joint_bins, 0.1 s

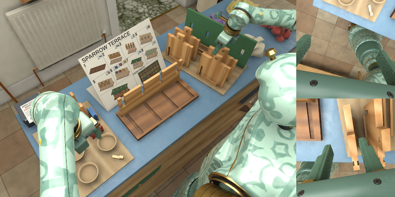R joints 109 83 -100 122 -123 101 4, 393 -386 247, 20 2 -98, 6 -100 0, 44. L joints 143 62 -118 101 161 -128 83, 402 359 402, 0 0 -100, 0 -100 0, 110. Torso joints 425. Base. Camera 111 406 1005, 37 -41 -83, -74 -67 0

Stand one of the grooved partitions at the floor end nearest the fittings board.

127 130 127 129 128 126 129 102 128 128 128 128 128 128 128 255 128 128 128 128
